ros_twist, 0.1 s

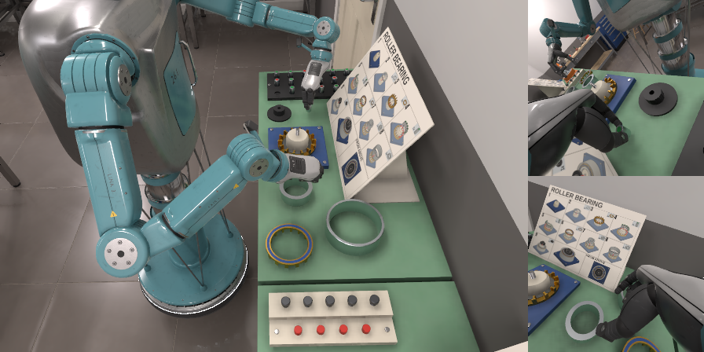R 419 -225 976, 0 42 -91, 100 0 0, 42, tips 15 7 124, 15 86 125, 7 44 74. L 476 156 895, 0 0 -100, 35 93 0, 4, tips 15 -32 124, 16 -59 125, 7 -45 63. Base. Camera 357 -808 1637, -3 67 -75, 100 0 -4

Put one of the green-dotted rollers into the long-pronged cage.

right_twist: {linear: {x: 0.000, y: 0.000, z: 0.000}, angular: {x: 0.00, y: 0.00, z: 0.00}}
right_gripper: {position: 0.042}
right_thumb: {thumb_x: 0.000, thumb_y: 0.000, thumb_z: 0.000}
right_index: {index_x: 0.000, index_y: 0.000, index_z: 0.000}
right_middle: {middle_x: 0.000, middle_y: 0.000, middle_z: 0.000}
left_twist: {linear: {x: -0.007, y: -0.008, z: 0.120}, angular: {x: 0.00, y: 0.00, z: 0.00}}
left_gripper: {position: 0.000}
left_thumb: {thumb_x: 0.000, thumb_y: 0.000, thumb_z: 0.000}
left_index: {index_x: 0.000, index_y: 0.000, index_z: 0.000}
left_middle: {middle_x: 0.000, middle_y: 0.000, middle_z: 0.000}
cmd_vel: {linear: {x: 0.000, y: 0.000}, angular: {z: 0.00}}
